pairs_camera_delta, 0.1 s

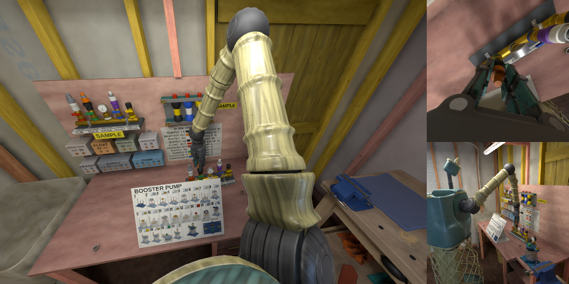R -87 140 898, 1 82 57, 81 33 -49, 26. Base. Head -49 35. Camera 822, 0 -81 -58

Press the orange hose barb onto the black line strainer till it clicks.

position x=+0 y=+8 z=+5 rotation rx=+0.1 ry=+0.0 rz=+0.0 grip=-26 | base forward=+0 left=+0 turn_left=+0.0 | head pan=+0.1 tilt=+0.0
